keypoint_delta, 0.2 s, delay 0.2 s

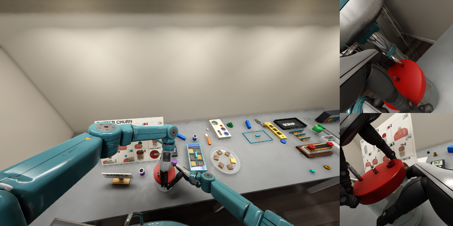R -21 673 254, -89 38 -24, -26 0 96, 96, tips 15 -12 123, 21 105 124, 4 100 126. L -28 614 248, -4 100 -7, 3 7 100, 96, tips 18 16 121, 21 -105 124, 3 -104 125. Base. Head 8 40. Camera 751, 0 65 76, 100 0 0

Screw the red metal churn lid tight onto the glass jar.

R499500501499500510504500485t500520504i500488503m500492500 L502501498530499493461500517t491489502i501514504m501507501
